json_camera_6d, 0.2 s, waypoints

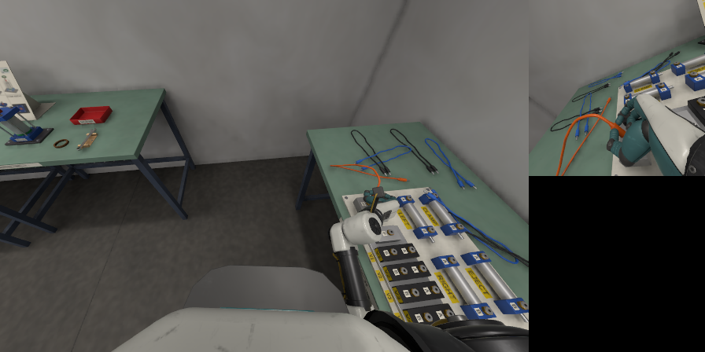R 388 59 633, 14 -41 90, 99 12 -9, 2, tips 20 33 107, 19 56 108, 6 45 62, -10 43 56, -22 42 51. Base. Head 2 52. Camera 644, 0 -61 -79
{"arm": {"position": [0.388, 0.059, 0.633], "rotation": [0.074, -0.903, -0.423, 0.988, 0.124, -0.091], "gripper": 0.002, "thumb": [0.020, 0.033, 0.107], "index": [0.019, 0.056, 0.108], "middle": [0.006, 0.045, 0.062], "ring": [-0.010, 0.043, 0.056], "little": [-0.022, 0.042, 0.051]}, "base": [0.000, 0.000, 0.000], "head": [0.030, 0.905]}

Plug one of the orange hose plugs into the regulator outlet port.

{"arm": {"position": [0.390, 0.061, 0.640], "rotation": [0.067, -0.908, -0.413, 0.989, 0.115, -0.093], "gripper": 0.000, "thumb": [0.021, 0.056, 0.093], "index": [0.024, 0.037, 0.093], "middle": [0.006, 0.045, 0.062], "ring": [-0.010, 0.042, 0.056], "little": [-0.021, 0.042, 0.051]}, "base": [0.000, 0.000, 0.000], "head": [0.030, 0.905]}
